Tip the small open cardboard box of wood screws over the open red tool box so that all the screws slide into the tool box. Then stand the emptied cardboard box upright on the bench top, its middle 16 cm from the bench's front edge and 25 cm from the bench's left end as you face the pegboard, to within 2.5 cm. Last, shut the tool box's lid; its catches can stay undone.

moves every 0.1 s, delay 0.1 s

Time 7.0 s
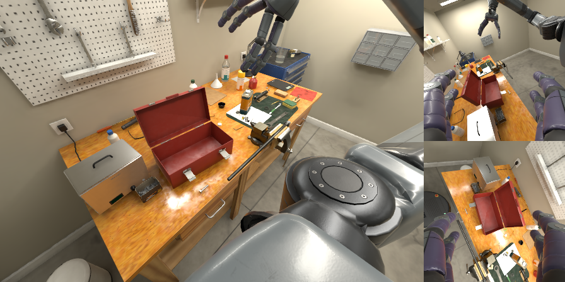C543 R518537388445582518468460586151t522413676i522587676m478587676r478413676e617543313 L395542309578529555546533417152t522588676i522412676m478412676r478588676e378599204

hold
R498502504501501500500
R495505511504502501500t500501500i500499500m500499500r500501500
R489511523508503502500t500503501i500496502m500496502r500504502
R483517535512505503500t500509503i500487504m500487504r500513504
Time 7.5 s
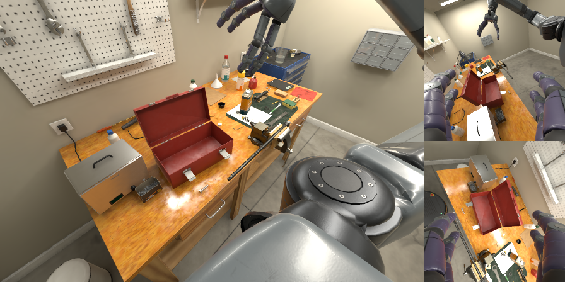C543 R516538392445580523470456585151t522413676i522587676m478587676r478413676e617543313 L395542309578529555546533417152t522588676i522412676m478412676r478588676e378599204

R477522542518504502500t500504501i500493502m500493502r500507502
R471525543523502500500t500512503i500481504m500481504r500519504
R467525537527498499500t500498499i500503499m500503499r500497499
R465524528529494497500t500509502i500488502m500488502r500512502
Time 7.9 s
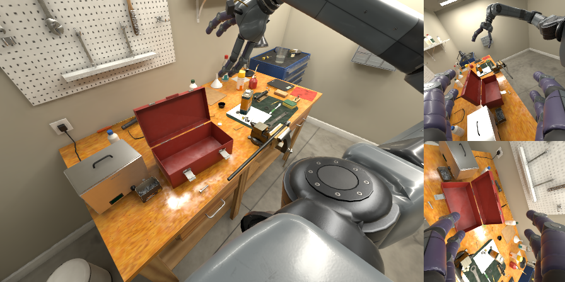C543 R505548411445570546473433570130t522423679i522572680m478572680r478428680e617542314 L395542309578529555546533417152t522588676i522412676m478412676r478588676e378599204

R465522519530491496500t500495498i500509497m500509497r500491497
R466520510529488495500t500506500i500492500m500492500r500507500
R467518504527486495500t500494497i500511496m500511496r500489496
R467518499527484495500i500508497m500508497e497505507
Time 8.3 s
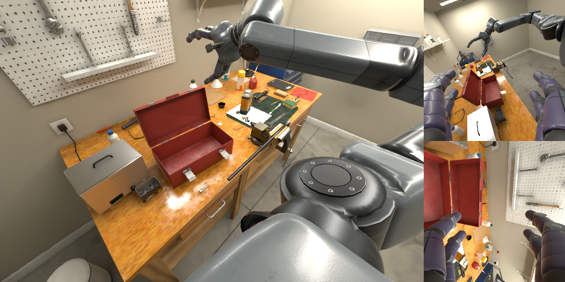C543 R489557420441551563459414531128t522425678i522572679m478572679r478428679e616539315 L395542309578529555546533417152t522588676i522412676m478412676r478588676e378599204

R466519494527481494500r500491497e498511509
R465520489528479493500t500499499i500503498m500503498r500497498 L500500500
R464522483528476493500r500500499
R464524477528474493500t500501500i500499500m500499500r500501500
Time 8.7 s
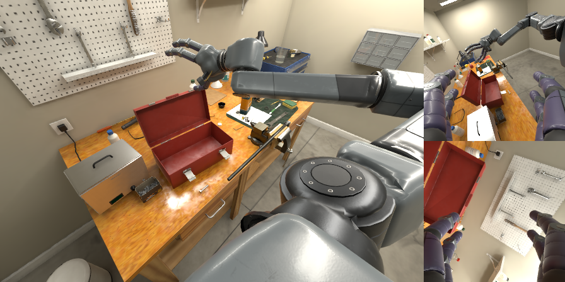C543 R473565416426532560448417481142t522420676i522581676m478581676r478419676e614543319 L395542309578529555546533417152t522588676i522412676m478412676r478588676e378599204

R466526474528473493500i500499500m500499500r500501500
R468528471527472493500t500503501i500497501m500497501r500503501
R470529470527471493500t500508501i500489502m500489502r500511502
R473530469527471492500t500502500i500496501m500496501r500504501
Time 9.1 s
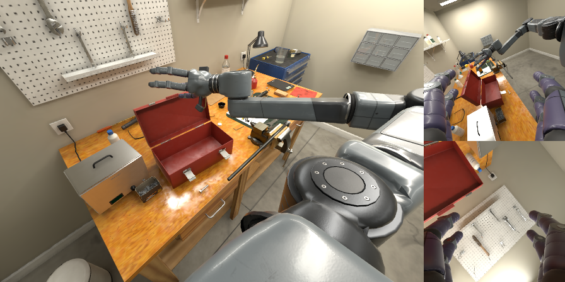C543 R458577403409521536459442430138t522422677i522579676m478579676r478421676e612554326 L395542309578529555546533417152t522588676i522412676m478412676r478588676e378599204

R475531468526471492500t500510501i500484502m500484502r500516502
R476533468525471492500t500497499i500501499m500501499r500499499
R478535469525471492500i500506498m500506498r500494498
R481536469526471492500t500495499i500509498m500509498r500491498
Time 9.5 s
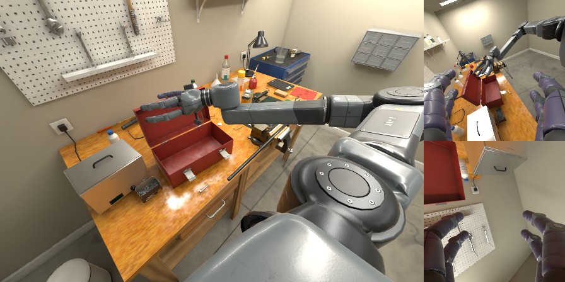C543 R447591388403524502493481402123t522426677i522569678m478569678r478431678e605558335 L395542309578529555546533417152t522588676i522412676m478412676r478588676e378599204

R483536470526472492500r500495499
R483537472526472492500t500501500r500499500
R484538473526472492500
R485538474527473491500i500499500m500499500r500501500
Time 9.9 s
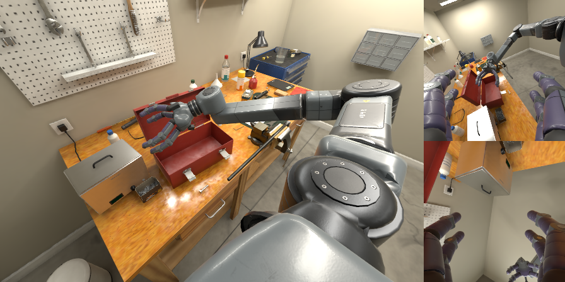C543 R439608373412540474536520409133t522424676i522576676m478576676r478424676e594559346 L395542309578529555546533417152t522588676i522412676m478412676r478588676e378599204

R486539476527473491500
R486538478528474492500
R486537480528475493500
R486536482529475493500
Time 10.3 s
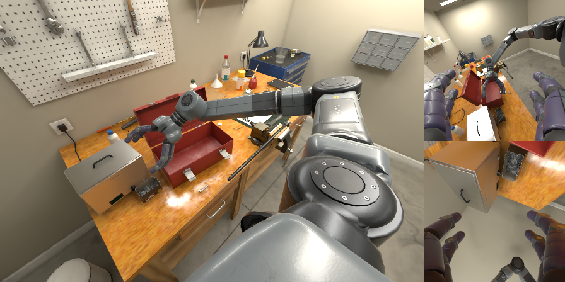C543 R434627362431563464570546446132t522424676i522575676m478575676r478425676e581562356 L395542309578529555546533417152t522588676i522412676m478412676r478588676e378599204

R485536484530475493500
R484535486530476493500e460494516
R483533487530477494500
R482531488531478496500
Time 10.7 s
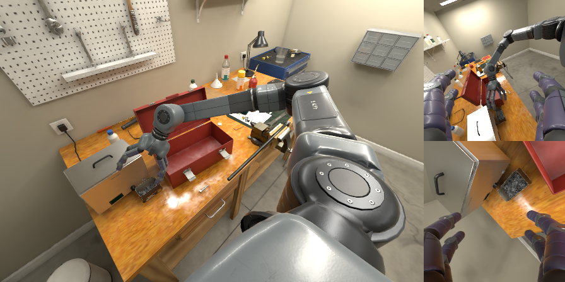C543 R427644356451583475586551500132t522424676i522575676m478575676r478425676e564561363 L395542309578529555546533417152t522588676i522412676m478412676r478588676e378599204

R482531488532478496500
R480530489533478497500
R478527490533479499500
R477525490532480500500
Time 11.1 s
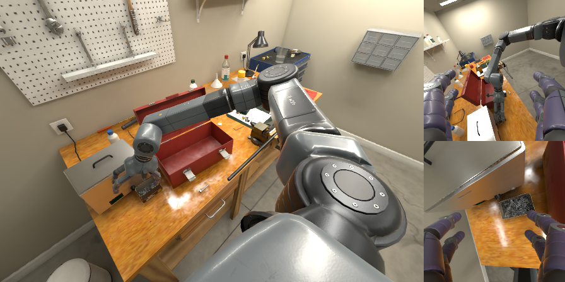C543 R419658352458591503578534552132t522424676i522575676m478575676r478425676e546559368 L395542309578529555546533417152t522588676i522412676m478412676r478588676e378599204

R477523491532481500500
R479519491528484500500
R485513493519489501500e469501497
R493508496511494501500e482499498
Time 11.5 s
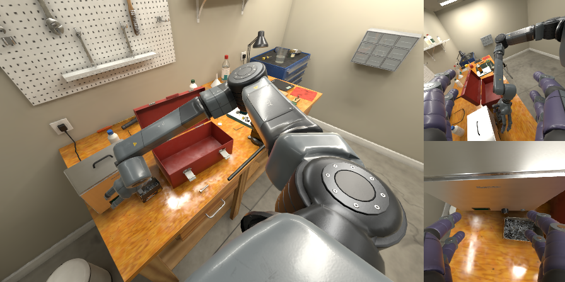C543 R409667350453583529559505580132t522424676i522575676m478575676r478425676e526558367 L395542309578529555546533417152t522588676i522412676m478412676r478588676e378599204

R498503499505498501500e493501499
R501501500501500500500
hold
hold
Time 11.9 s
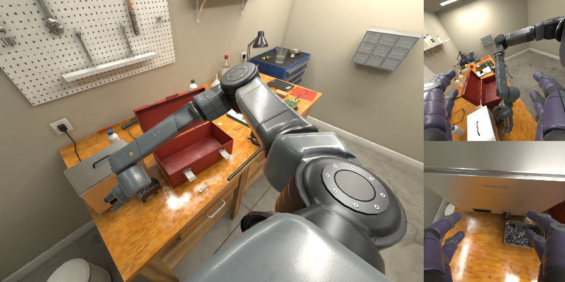C543 R407669350451581533557500583132t522424676i522575676m478575676r478425676e521559367 L395542309578529555546533417152t522588676i522412676m478412676r478588676e378599204

R499506498
R498513497
R497520495
R495525493
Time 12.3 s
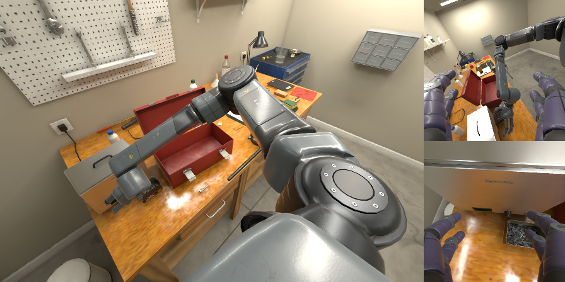C543 R407673349452581533557500582132t522424676i522575676m478575676r478425676e519560366 L395542309578529555546533417152t522588676i522412676m478412676r478588676e378600204

R491522491
R489515489
R488508487
R487503486
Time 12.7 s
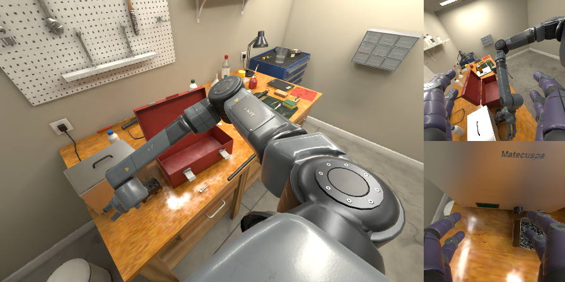C543 R403681344452581533557500582132t522424676i522575676m478575676r478425676e513567364 L395542309578529555546533417152t522588676i522412676m478412676r478588676e378599204

R487500486e483502494
R487499486e483500494
R490497489
R495493494m500492502
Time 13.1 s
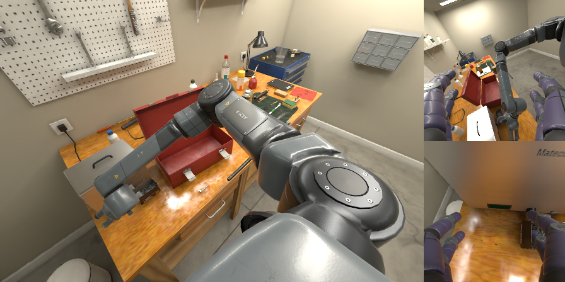C543 R397682339452581533557500582132t522424676i522575676m478581675r478425676e505568361 L395542309578529555546533417152t522588676i522412676m478412676r478588676e378599204

R504486503m500492502
R513480511498501498500m500491502
R524480520495504493500
R533484526491506489500m500501500
